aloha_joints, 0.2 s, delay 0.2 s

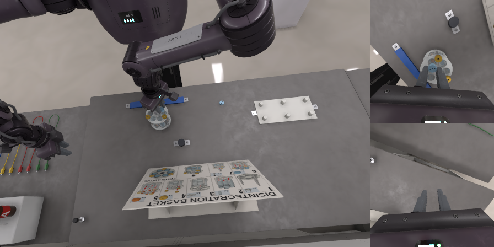R joints 107 74 -121 106 -75 0 11, 420 -386 157, 0 0 -100, -94 -35 0, 25. L joints 97 5 -113 116 -67 -3 70, 295 -22 128, 0 0 -100, 77 -63 0, 19. Torso joints 815. Base. Camera 673 86 790, -40 -2 -92, 14 99 -9
[1.698, 0.080, -1.972, 2.027, -1.163, -0.057, 1.223, 0.18, 1.871, 1.288, -2.105, 1.858, -1.311, 0.004, 0.188, 0.22, 0.815, 0.000, 0.000, 0.000]

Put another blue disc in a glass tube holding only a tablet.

[1.675, 0.074, -1.994, 2.011, -1.147, -0.082, 1.212, 0.15, 1.871, 1.288, -2.105, 1.857, -1.310, 0.005, 0.188, 0.22, 0.815, 0.000, 0.000, 0.000]
